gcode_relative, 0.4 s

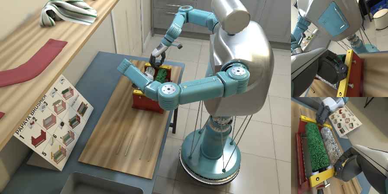R 425 -131 156, -1 2 -100, 89 45 0, 24, tips 9 25 124, 20 59 124, 8 70 127. L 473 100 156, 1 -2 -100, 81 58 0, 18, tips 13 -29 123, 25 -66 126, 5 -57 123. Base. Camera 365 1063 1086, 8 -70 -71, -100 -10 -2

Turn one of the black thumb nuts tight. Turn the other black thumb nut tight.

T1 G91 G1 X0.0 Y0.4 Z0.2 A0.1 B0.1 C0.2 S26.0
T1 M100 (thumb) -10.4 -39.2 15.8
T1 M100 (index) 0.2 20.6 8.9
T1 M100 (middle) 2.7 21.9 7.9
T2 G91 G1 X0.2 Y-0.1 Z0.4 A0.0 B0.0 C0.0 S23.8
T2 M100 (thumb) 3.7 36.5 15.1
T2 M100 (index) 1.2 -29.5 11.6
T2 M100 (middle) -0.4 -11.2 4.1
M100 (base) 0.2 -0.2 0.0
